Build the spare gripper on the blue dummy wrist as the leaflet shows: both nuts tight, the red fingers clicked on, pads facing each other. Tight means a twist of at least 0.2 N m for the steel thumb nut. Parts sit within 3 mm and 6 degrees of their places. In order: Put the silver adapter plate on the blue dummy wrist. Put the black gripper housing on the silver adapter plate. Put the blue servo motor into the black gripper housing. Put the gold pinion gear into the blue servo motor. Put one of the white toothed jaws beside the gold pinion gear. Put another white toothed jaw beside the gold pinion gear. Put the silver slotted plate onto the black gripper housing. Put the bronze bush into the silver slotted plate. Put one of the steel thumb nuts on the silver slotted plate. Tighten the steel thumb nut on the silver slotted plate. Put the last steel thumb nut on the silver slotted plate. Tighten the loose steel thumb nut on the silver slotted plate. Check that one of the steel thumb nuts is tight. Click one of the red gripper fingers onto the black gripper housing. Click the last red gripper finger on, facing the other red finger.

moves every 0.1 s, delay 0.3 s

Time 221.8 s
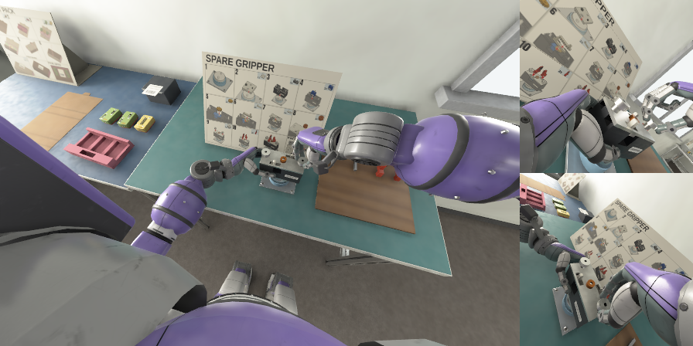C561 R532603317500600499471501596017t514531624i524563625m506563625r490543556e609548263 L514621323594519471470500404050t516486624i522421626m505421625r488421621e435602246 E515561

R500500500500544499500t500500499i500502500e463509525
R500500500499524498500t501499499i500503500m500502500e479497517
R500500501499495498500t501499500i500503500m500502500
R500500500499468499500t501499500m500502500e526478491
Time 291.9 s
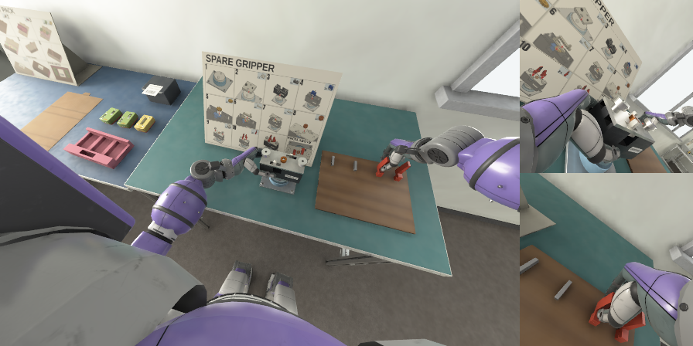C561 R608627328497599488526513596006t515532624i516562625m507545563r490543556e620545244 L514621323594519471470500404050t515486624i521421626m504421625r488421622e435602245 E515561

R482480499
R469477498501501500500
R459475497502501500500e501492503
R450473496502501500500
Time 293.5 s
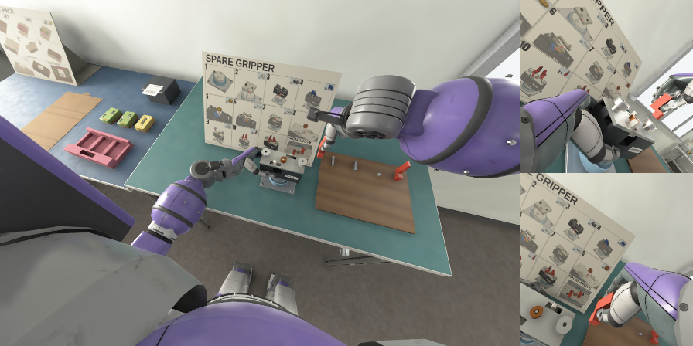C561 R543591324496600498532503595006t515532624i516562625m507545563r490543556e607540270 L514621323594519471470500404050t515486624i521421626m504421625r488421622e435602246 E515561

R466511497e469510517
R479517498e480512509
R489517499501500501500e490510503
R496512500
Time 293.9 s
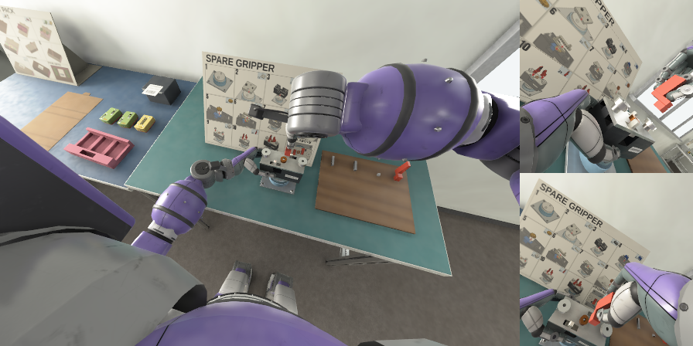C561 R521588322496600502533500594006t515532624i516562625m507545563r490543556e590542284 L514621323594519471470500404050t516486624i522421626m504421625r487421621e435602246 E515561

R499504500
hold
hold
R501503501499499501500
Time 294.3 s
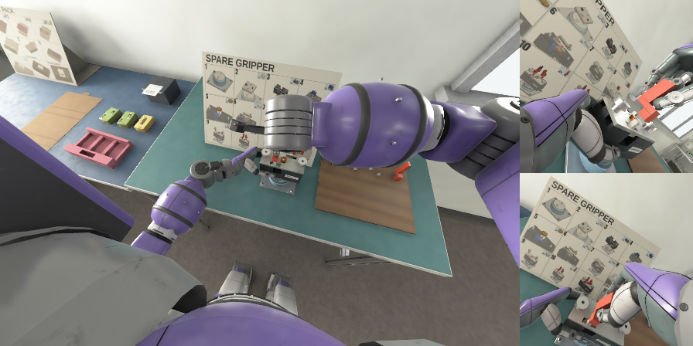C561 R515594321495600503534499594006t515532624i516562625m507545563r490543556e584546286 L514620322594519471470500404050t516486624i522421626m504421625r487421621e435602245 E515561

R502505502498499502500
R502505502
R502504501499500501500
R501504500
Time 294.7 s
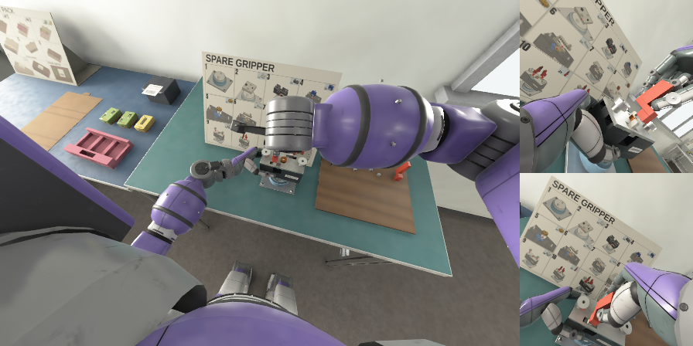C561 R515595322494600502533500594006t515532624i516562625m507545563r490543556e584546286 L514621322594519471470500404050t516486624i522421626m504421625r487421621e435602245 E515561

R500504500
R499505500
R499505500
R500505500
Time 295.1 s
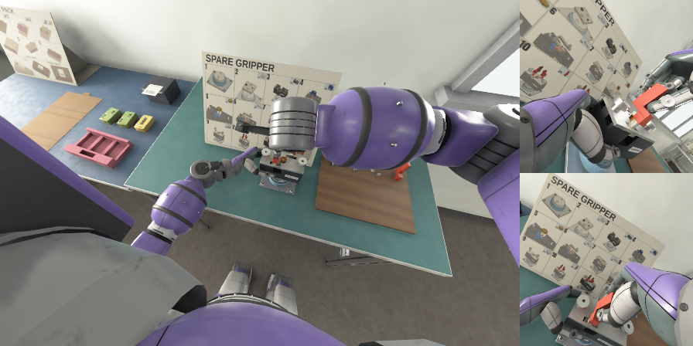C561 R516597322493600500533502595006t515532624i516562625m507545563r490543556e586547285 L514620322594519471470500404050t516486624i522421626m504421625r487421621e435602245 E515561

R500504500
hold
R500501500 Lt500463490r501505500
hold
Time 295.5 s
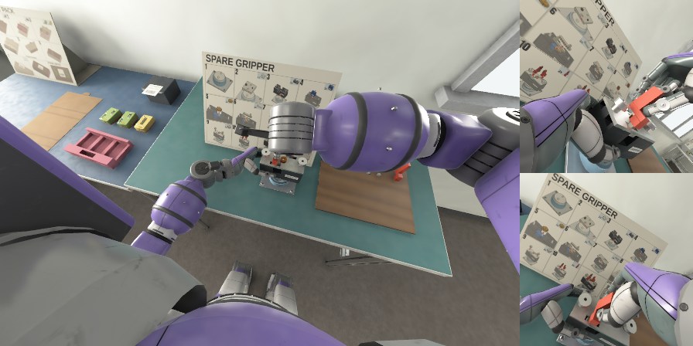C561 R515599322493600500533502595006t515532624i516562625m507545563r490543556e585549285 L514620322594519471470500404050t516486624i522421626m504421625r487421621e435602245 E515561

hold
R500502500
R500504500
R500506500
R501507500
R501509500
R500510500
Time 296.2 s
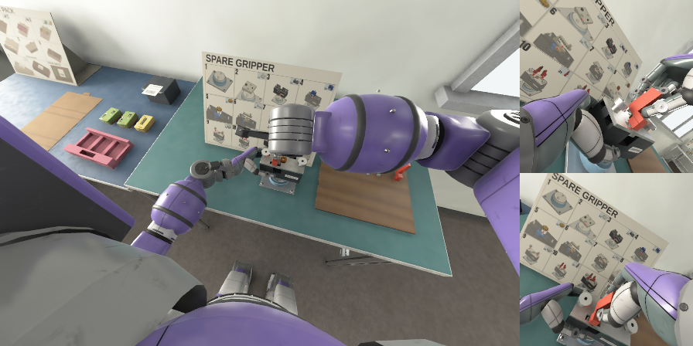C561 R515600322493600501533502595006t515532624i516562625m507545563r490543556e585549285 L514621323594519471471500404050t516486624i522421626m504421625r488421622e435602246 E515561

R500509500
hold
R501506500
R501503500
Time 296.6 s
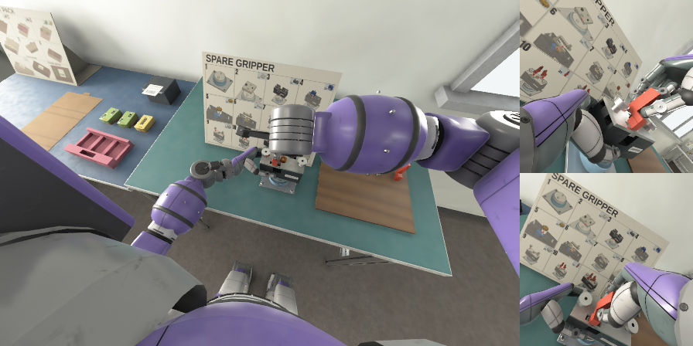C561 R515600322492600500533502595006t515532624i516562625m507545563r490543556e586549285 L514621323594519471471500404050t516486624i522421626m504421625r488421622e435602246 E515561

R500501500
R500498500
R500497500
R500496500
Rt500512497i501490498
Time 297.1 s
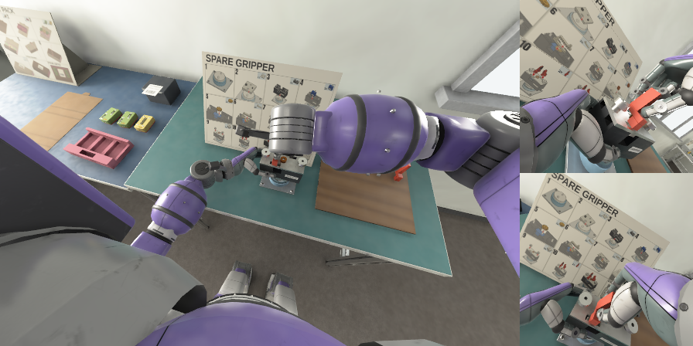C561 R515600322492600500533503594006t515532624i516562625m507545563r490543556e586549284 L514620322594519471471500404050t516486624i522421626m505421625r488421622e435602245 E515561

hold
hold
hold
R500500501
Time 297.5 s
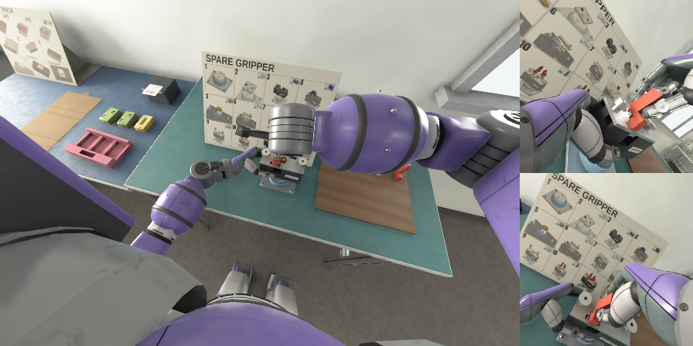C561 R515599322493600500533502595007t515531624i516562625m507545563r490543556e585549285 L514620322594519471471500404050t516486624i522421626m504421625r488421622e435602245 E515561

R500502501t501509497i501492497
Rt500503499i500497499
Rt500499500i500501500
Rt500499500i500501500
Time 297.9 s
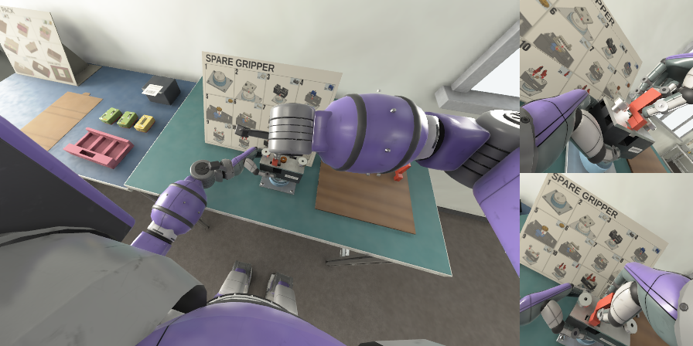C561 R515599322493600501533502595006t515532624i515562626m507545563r490543556e585549285 L514620322594519471471500404050t516486624i522421626m504421625r488421622e435602245 E515561

Rt500498500i500502500
Rt500498500i500502500
Rt500495500i499505500m500500502r500499502
Rt501494500i500506500m500499505r500499505
Ri500504500m500499504r500499505
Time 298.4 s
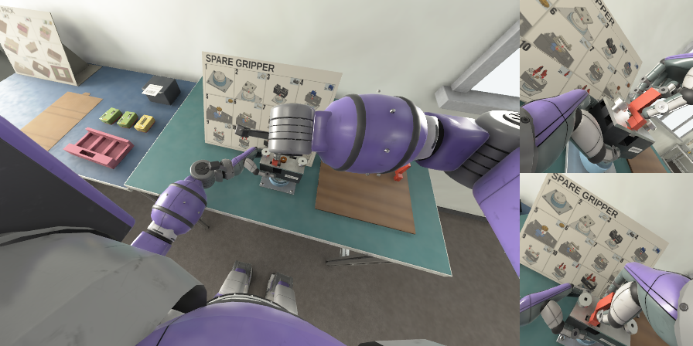C561 R515600322493600500533502595010t515530624i515565626m507545563r490543556e585549285 L514621322594519471471500404050t516486624i522421626m505421625r488421622e435602245 E515561

Rm500499507r500499505
Rt500499500m500500506r500499505
Rm500500505r500499504
R500499500r500499503
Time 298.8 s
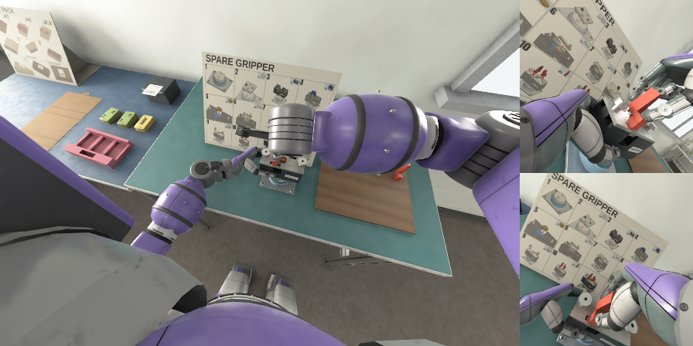C561 R515600322493600500533502595018t515524624i515570626m507544568r490542560e585549285 L514621322594519471471500404050t516486624i522421626m505421625r488421622e435602245 E515561

R500493500
R500486500m499500501e501490503
R500481500
R500478500
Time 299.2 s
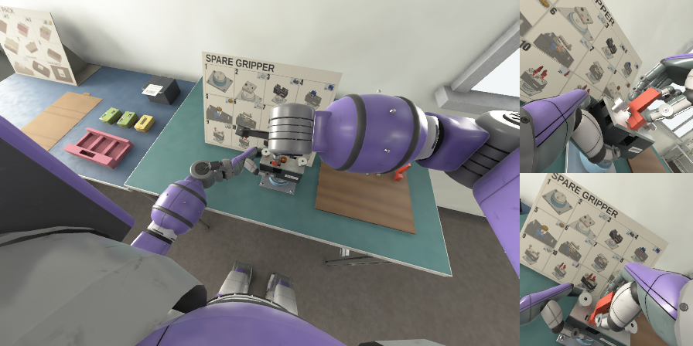C561 R515599322493600500533502595018t515523624i515570626m507543573r490541565e585549285 L514621322594519471471500404050t516486624i522421626m505421625r488421622e435602245 E515561

R500477500 Lt501463490i498522496r501506499
R500478500
R500486500
R500495500
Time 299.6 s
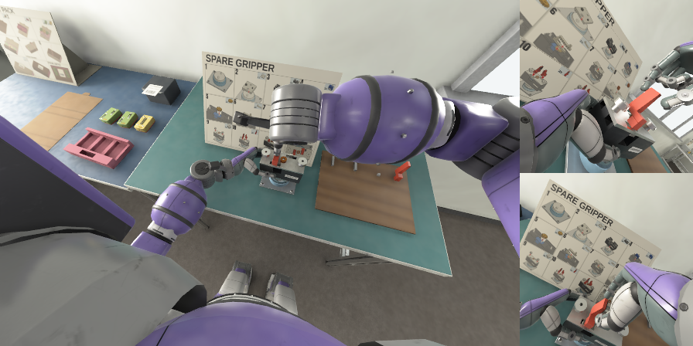C561 R516591322493600501533502594018t515523624i515570626m506543574r490540566e586545286 L514621322594519471471500404050t516486624i522421626m505421625r488421622e435602245 E515561

hold
hold
R514503500504500499500t500499500i500501500
R530506500508499498500e527498483
R544509499510499497500e539498473
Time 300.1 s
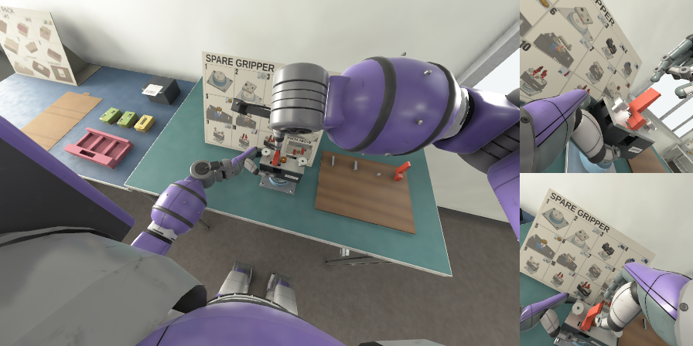C561 R515586322493600500533502595018t515523624i515570626m506543574r490540566e586543287 L514620322594519471471500404050t516486624i522421626m504421625r488421621e435602245 E515561

R552511499512499497500e544500464
R557513499512499497500e547501455
R561513499511499497500e545500448
R561512500509499497500e540497445
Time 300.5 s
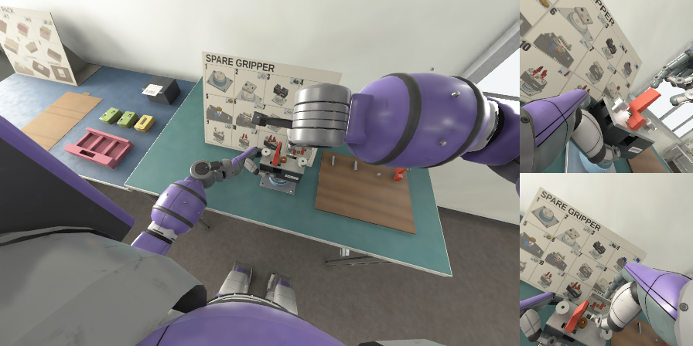C561 R526588322495599510532492595019t515523624i515571626m506543574r490540566e595542280 L514621323594519471471500404050t516486624i522421626m504421625r488421621e435602245 E515561

R562514500506499497500e534494443
R562514500503499498500e528491445
R562513501e521489449
R562513502497500499500e516488456
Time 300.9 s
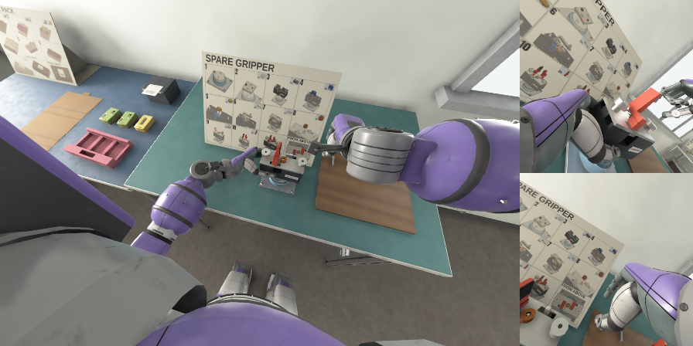C561 R551593322500597525530476593020t515522624i515571626m506543574r490540566e614542260 L514620322594519471471500404050t516486624i522421626m504421625r488421621e435602245 E515561

R562512503494499499500e511486464
R562513503491499500500e507487473
R561513503488499501500e504488483
R559513503486500502500e502490493
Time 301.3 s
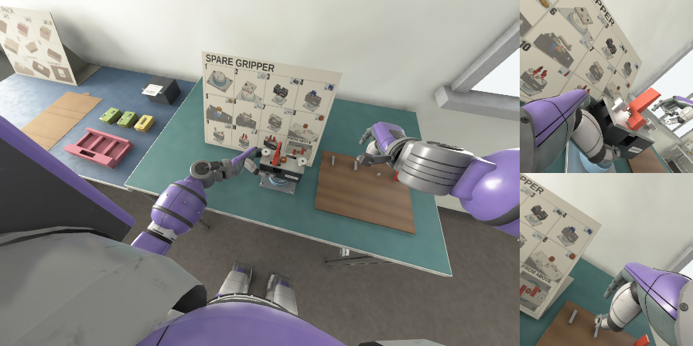C561 R577599323502597526528475593020t515522624i515571626m506543574r490540566e623537239 L514621323594519471471500404050t516486624i522421626m504421625r488421621e435602245 E515561

R555513504486500502500e500492503
R548513504487499502500
R540511504488499501500
R531512502490499501500
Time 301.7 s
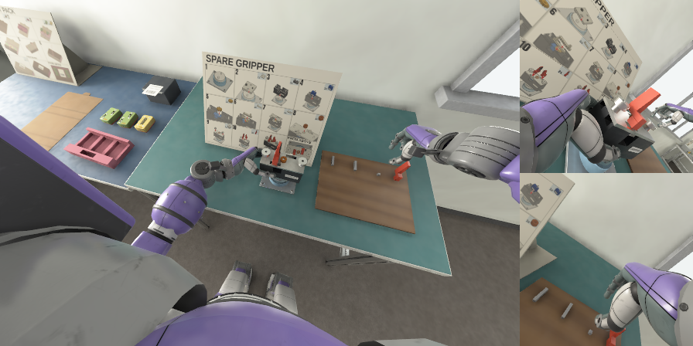C561 R602605323500600510527491596020t515522624i515571626m506543574r490540566e625533231 L514621323594519471471500404050t516486624i522421626m504421625r488421621e435602246 E515561

R521511502492499501500
R511508501
hold
hold
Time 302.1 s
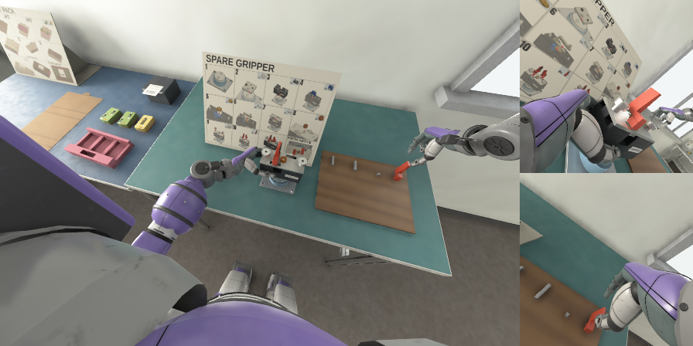C561 R620610324497600493526508596020t515522624i515571626m506543574r490540566e625531235 L514621323594519471471500404050t516486624i522421626m504421625r488421621e435602246 E515561

hold
R500513499499501500500
R501526499
R501531499
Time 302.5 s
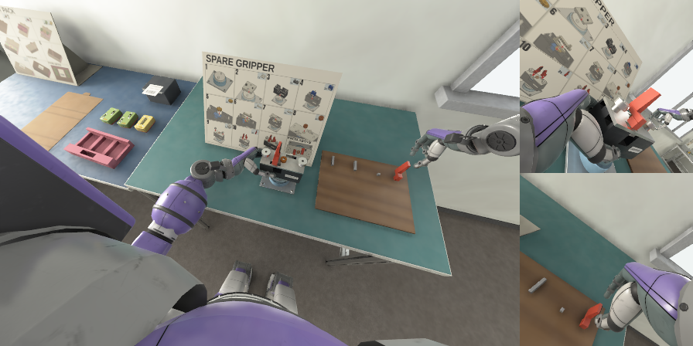C561 R622612324497599489525512596020t515522624i515571626m506543574r490540566e624532238 L514621323594519471471500404050t516486624i522421626m504421625r488421621e435602246 E515561

R500528500500500499500t500503500i500496500
R499522500t500505500i500494500e497506510
R500517500t500505500i500494500
Rt500505500i500494500
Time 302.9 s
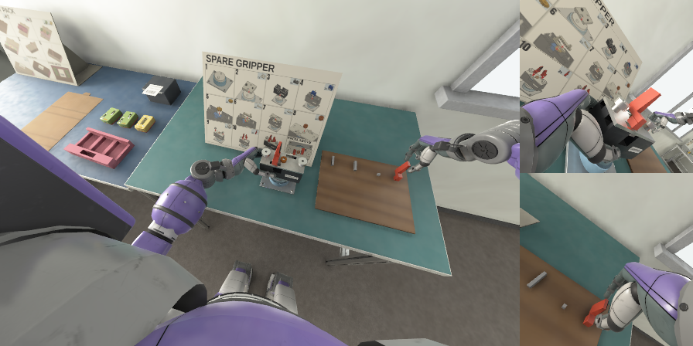C561 R623621324497599488526513596020t515522624i515571626m506543574r490540566e623535240 L514621323594519471471500404050t516486624i522421626m504421625r488421621e435602246 E515561

R500505499t500504500i500494500
Rt499504500i500493500
Rt500504500i500498499m500501502
Rt500502499i500495498
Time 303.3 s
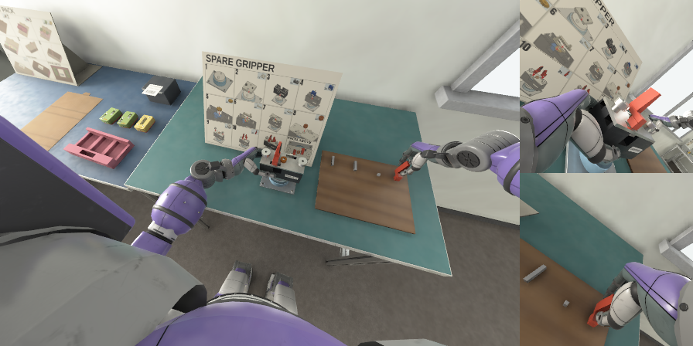C561 R623626324498599488526512596011t515528624i516565626m506543572r490540566e622537243 L514621323594519471471500404050t516486624i522421626m504421625r488421621e435602246 E515561

Rt500506498i501491497m500501501r500500499
Rt501510497i502487496m500501498r500500497
Rt501511497i502486496m500500497
Ri502487496m500500497r500500497
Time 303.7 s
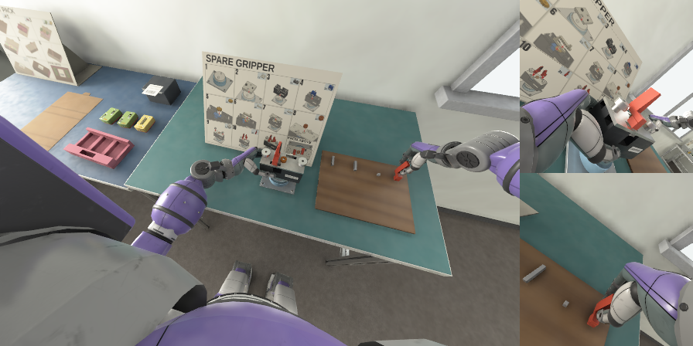C561 R623627324498599489526512596007t515530625i515562626m506543572r490540566e622537243 L514621323594519471471500404050t516486624i522421626m504421625r488421621e435602246 E515561

R500502498m500500497r500500497
Rm500500497
R500500498m500500497r500500497
R500497498
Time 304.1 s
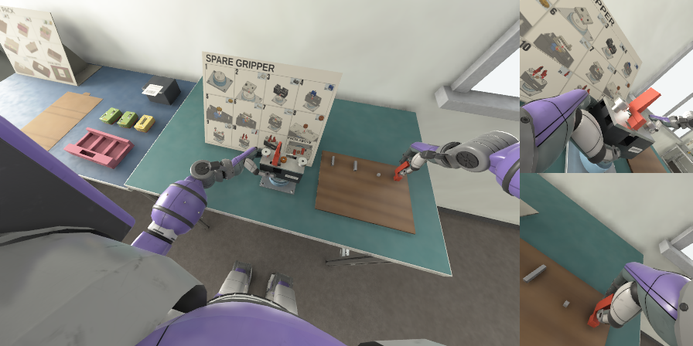C561 R623627324498599488526512596006t515531624i515561625m506544569r490540563e622537243 L514621323594519471471500404050t516486624i522421626m504421625r488421621e435602245 E515561

R500492499m500500497r500501497
R499487500t500508498i501492498
R492482500500495500500t501505499i501495499m500501499r500501499
R484477499500489500500m500500501
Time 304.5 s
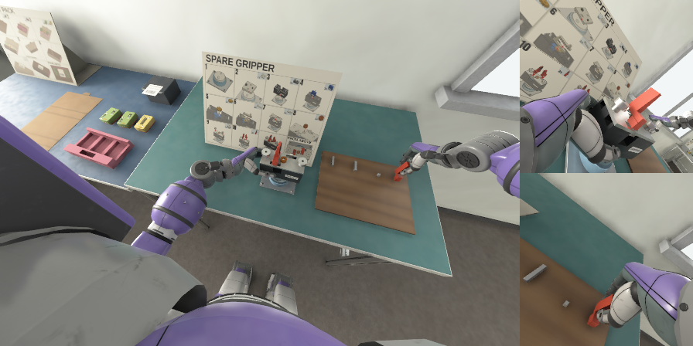C561 R623627324498599488526512596007t515531624i515560625m506544566r490540559e622537242 L514621323594519471471500404050t516486624i522421626m504421625r488421621e435602245 E515561

R477477499501480501500m500500502r500501501
R472481499501473501500i501493498
R469484499501470501500t500507498i501492498r500500501
R467485499501469501500t500508498i501491497m500500499
